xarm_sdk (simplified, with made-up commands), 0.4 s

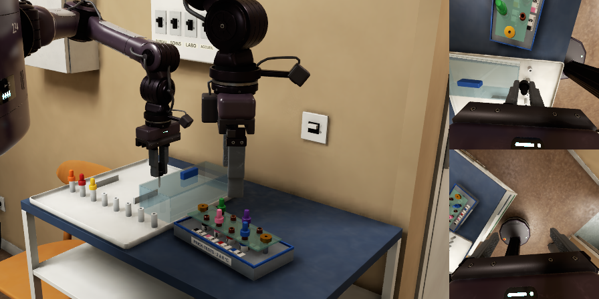R 505 -199 355, 0 0 -100, 0 -100 0, 110. L 359 340 156, -1 0 -100, -67 -75 0, 20. Base. Camera 452 -897 620, 6 95 -31, 100 -5 2
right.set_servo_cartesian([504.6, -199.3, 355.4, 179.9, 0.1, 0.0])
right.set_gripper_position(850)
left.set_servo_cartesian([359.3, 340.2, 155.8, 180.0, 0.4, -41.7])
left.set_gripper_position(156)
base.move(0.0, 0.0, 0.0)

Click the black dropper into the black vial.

right.set_servo_cartesian([504.7, -199.2, 355.3, 180.0, 0.1, 0.0])
left.set_servo_cartesian([437.3, 284.8, 149.6, 180.1, -0.1, -41.2])
left.set_gripper_position(1)
base.move(-0.1, 0.0, 0.0)
